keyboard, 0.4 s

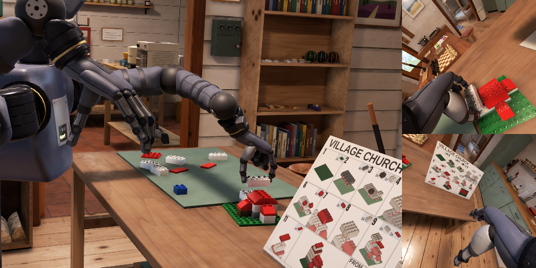R -134 187 851, 0 100 0, 100 0 -2, 96, tips 15 -12 123, 21 106 124, 4 106 125, -13 107 122, -28 104 102. L 176 401 1458, 0 100 0, -97 0 -24, 38, tips 15 -11 125, 15 -83 125, 6 -45 62, -10 -43 56, -22 -42 51. Base. Camera 1295, 1 19 98, 100 -5 0

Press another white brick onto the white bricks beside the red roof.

L> f2 x15
